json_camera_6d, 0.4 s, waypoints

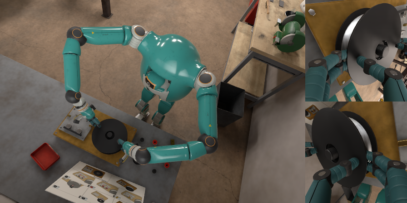R -309 140 960, 34 71 62, -71 -25 66, 5, tips 0 -3 142, 12 19 147, -12 19 147. L -178 242 936, -58 -1 82, -52 -76 -38, 7, tips 0 9 143, 12 -15 147, -12 -13 147. Base. Camera 1103, 14 -43 -89
{"right": {"position": [-0.309, 0.140, 0.960], "rotation": [-0.622, 0.662, -0.417, -0.706, -0.246, 0.664], "gripper": 0.005, "thumb": [0.000, -0.003, 0.142], "index": [0.012, 0.019, 0.147], "middle": [-0.012, 0.019, 0.147]}, "left": {"position": [-0.178, 0.242, 0.936], "rotation": [-0.625, 0.649, -0.434, -0.524, -0.761, -0.383], "gripper": 0.007, "thumb": [0.000, 0.009, 0.143], "index": [0.012, -0.015, 0.147], "middle": [-0.012, -0.013, 0.147]}, "base": [0.000, 0.000, 0.000]}

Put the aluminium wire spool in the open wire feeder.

{"right": {"position": [-0.308, 0.143, 0.966], "rotation": [-0.627, 0.663, -0.409, -0.709, -0.267, 0.653], "gripper": 0.000, "thumb": [0.000, 0.003, 0.140], "index": [0.012, -0.007, 0.134], "middle": [-0.012, -0.006, 0.135]}, "left": {"position": [-0.179, 0.245, 0.943], "rotation": [-0.625, 0.644, -0.442, -0.528, -0.765, -0.369], "gripper": 0.000, "thumb": [0.000, 0.001, 0.140], "index": [0.012, 0.009, 0.134], "middle": [-0.012, 0.011, 0.132]}, "base": [0.001, -0.001, -0.001]}
